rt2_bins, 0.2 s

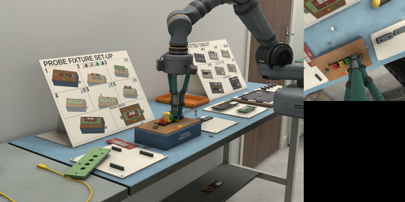R 400 403 84, 1 1 -100, 33 -95 0, 11. Base. Camera -339 1499 429, 59 -77 -23, -79 -61 1

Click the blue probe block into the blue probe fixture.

0 128 128 129 128 129 118 238 128 128 128
